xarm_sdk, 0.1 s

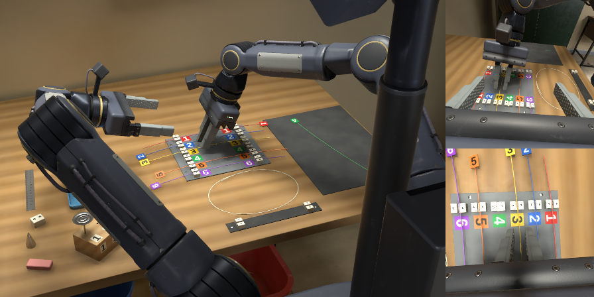R 622 30 26, 12 36 -93, 99 1 13, 16. L 571 142 140, 0 -95 -31, -100 0 1, 110. Base. Camera -548 407 807, 79 -29 -55, -35 -94 -1
right.set_servo_cartesian([621.7, 29.6, 25.6, 171.8, -20.8, 93.7])
right.set_gripper_position(124)
left.set_servo_cartesian([571.4, 141.9, 139.7, 179.0, -72.2, -88.8])
left.set_gripper_position(850)
base.move(0.0, 0.0, 0.0)

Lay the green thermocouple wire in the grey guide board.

right.set_servo_cartesian([618.5, 22.0, 49.8, 171.9, -20.7, 91.7])
right.set_gripper_position(70)
left.set_servo_cartesian([571.3, 141.8, 139.9, 179.0, -72.1, -88.9])
base.move(0.1, 0.0, 0.0)
